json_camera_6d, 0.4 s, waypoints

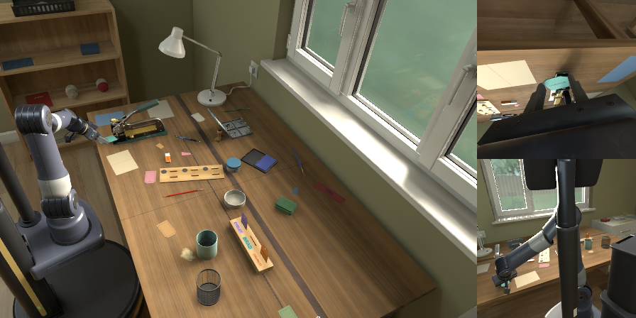R -643 -93 1744, 39 34 85, -71 -48 52, 47. Base. Camera 1929, 5 -75 -66
{"arm": {"position": [-0.643, -0.093, 1.744], "rotation": [-0.585, 0.809, -0.057, -0.710, -0.477, 0.518], "gripper": 0.047}, "base": [0.000, 0.000, 0.000]}

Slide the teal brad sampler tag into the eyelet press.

{"arm": {"position": [-0.662, -0.104, 1.756], "rotation": [-0.717, 0.696, 0.045, -0.517, -0.574, 0.634], "gripper": 0.037}, "base": [0.000, 0.000, 0.000]}
